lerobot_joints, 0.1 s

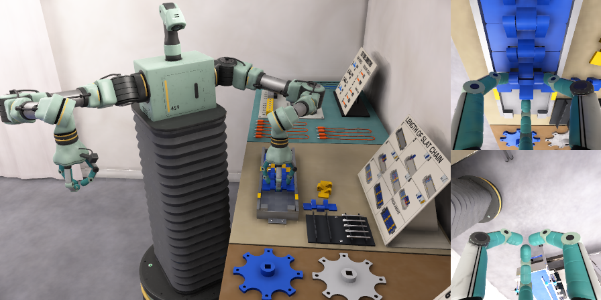R joints 117 79 -105 109 -125 123 -107, 387 -464 213, 0 0 -100, 6 -100 0, 12, tips 0 -14 132, 12 7 132, -12 7 133. L joints 76 41 -83 108 -136 107 118, 483 178 64, 5 -4 -100, 9 100 -4, 56, tips 0 39 146, 33 -18 146, -27 -16 146. Torso joints 397. Base. Camera 1445 -520 807, -79 41 -45, 47 88 -4
{"right_j1.pos": 116.7, "right_j2.pos": 79.5, "right_j3.pos": -104.7, "right_j4.pos": 108.6, "right_j5.pos": -124.6, "right_j6.pos": 123.1, "right_j7.pos": -107.1, "right_grip.pos": 8, "right_thumb_x.pos": 0.0, "right_thumb_y.pos": -14.3, "right_thumb_z.pos": 132.2, "right_index_x.pos": 11.7, "right_index_y.pos": 6.9, "right_index_z.pos": 132.3, "right_middle_x.pos": -12.0, "right_middle_y.pos": 6.8, "right_middle_z.pos": 132.5, "left_j1.pos": 76.4, "left_j2.pos": 40.7, "left_j3.pos": -82.8, "left_j4.pos": 108.1, "left_j5.pos": -136.2, "left_j6.pos": 106.6, "left_j7.pos": 117.6, "left_grip.pos": 40, "left_thumb_x.pos": 0.0, "left_thumb_y.pos": 38.9, "left_thumb_z.pos": 146.2, "left_index_x.pos": 33.0, "left_index_y.pos": -18.3, "left_index_z.pos": 146.2, "left_middle_x.pos": -27.5, "left_middle_y.pos": -15.6, "left_middle_z.pos": 146.2, "t1.pos": 396.9, "forward.pos": 0.0, "left.pos": 0.0, "turn_left.pos": 0.0}

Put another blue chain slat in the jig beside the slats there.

{"right_j1.pos": 116.7, "right_j2.pos": 79.5, "right_j3.pos": -104.7, "right_j4.pos": 108.7, "right_j5.pos": -124.6, "right_j6.pos": 123.1, "right_j7.pos": -107.1, "right_grip.pos": 8, "right_thumb_x.pos": 0.0, "right_thumb_y.pos": -13.8, "right_thumb_z.pos": 132.3, "right_index_x.pos": 12.2, "right_index_y.pos": 7.1, "right_index_z.pos": 132.6, "right_middle_x.pos": -12.0, "right_middle_y.pos": 6.9, "right_middle_z.pos": 132.8, "left_j1.pos": 75.5, "left_j2.pos": 40.7, "left_j3.pos": -82.9, "left_j4.pos": 108.0, "left_j5.pos": -136.7, "left_j6.pos": 106.0, "left_j7.pos": 117.9, "left_grip.pos": 29, "left_thumb_x.pos": 0.0, "left_thumb_y.pos": 23.5, "left_thumb_z.pos": 142.1, "left_index_x.pos": 19.1, "left_index_y.pos": -1.4, "left_index_z.pos": 139.4, "left_middle_x.pos": -23.0, "left_middle_y.pos": -12.8, "left_middle_z.pos": 144.7, "t1.pos": 397.0, "forward.pos": 0.0, "left.pos": 0.0, "turn_left.pos": 0.0}
